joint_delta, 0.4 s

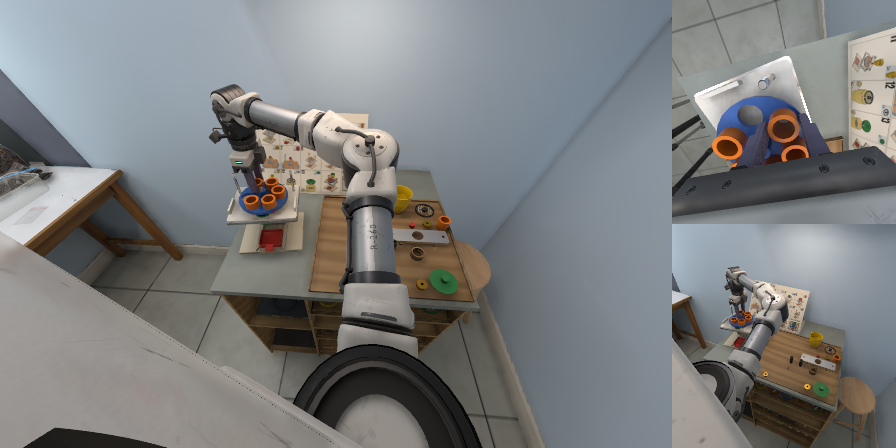R joints -14 106 -94 71 -74 92 -26, 638 474 983, 0 0 -100, 94 35 0, 43. Torso joints 610. Base. Camera 242 33 1400, 61 28 -74, 41 -91 0

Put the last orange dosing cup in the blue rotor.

R509538525482526540503500 B500500500
